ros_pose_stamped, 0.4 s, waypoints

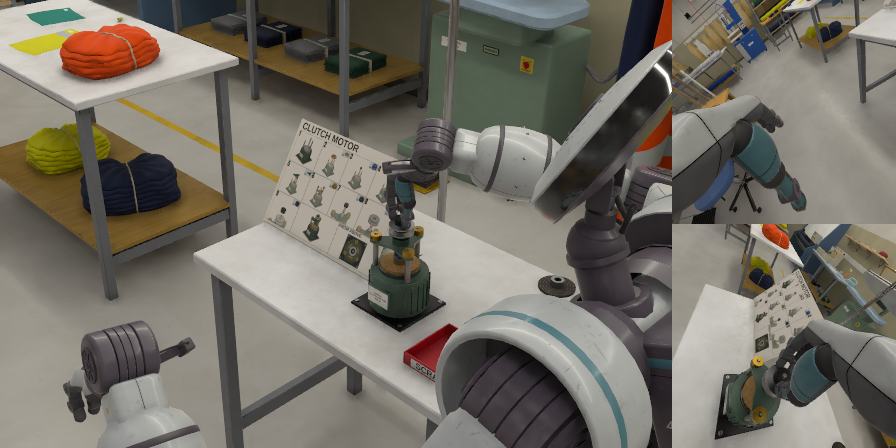R 790 -387 999, 0 0 -100, 88 -47 0, 23, tips 19 37 153, 34 83 156, 8 78 152. L 634 436 1002, 0 0 -100, -100 0 0, 119, tips 21 14 152, 30 -130 154, 6 -130 154. Base. Camera -319 856 1924, 63 -60 -49, -69 -73 0
right_pose: {position: {x: 0.7896, y: -0.3874, z: 0.9987}, orientation: {x: 0.859, y: 0.513, z: -0.003, w: 0.001}}
right_gripper: {position: 0.0226}
right_thumb: {thumb_x: 0.0192, thumb_y: 0.0373, thumb_z: 0.1526}
right_index: {index_x: 0.0343, index_y: 0.0831, index_z: 0.1558}
right_middle: {middle_x: 0.0085, middle_y: 0.0776, middle_z: 0.1522}
left_pose: {position: {x: 0.6342, y: 0.4357, z: 1.0016}, orientation: {x: 0.707, y: -0.707, z: 0.000, w: 0.000}}
left_gripper: {position: 0.1190}
left_thumb: {thumb_x: 0.0214, thumb_y: 0.0135, thumb_z: 0.1519}
left_index: {index_x: 0.0299, index_y: -0.1296, index_z: 0.1536}
left_middle: {middle_x: 0.0058, middle_y: -0.1301, middle_z: 0.1545}
base: {forward: 0.0000, left: 0.0000, turn_left: 0.000}

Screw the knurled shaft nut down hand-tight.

right_pose: {position: {x: 0.7905, y: -0.3867, z: 0.9992}, orientation: {x: 0.948, y: 0.318, z: -0.006, w: 0.001}}
right_gripper: {position: 0.0070}
right_thumb: {thumb_x: 0.0309, thumb_y: 0.0697, thumb_z: 0.1402}
right_index: {index_x: 0.0302, index_y: 0.0580, index_z: 0.1468}
right_middle: {middle_x: 0.0084, middle_y: 0.0707, middle_z: 0.1492}
left_pose: {position: {x: 0.6348, y: 0.4360, z: 1.0010}, orientation: {x: 0.707, y: -0.707, z: 0.000, w: 0.000}}
base: {forward: 0.0000, left: -0.0002, turn_left: -0.001}
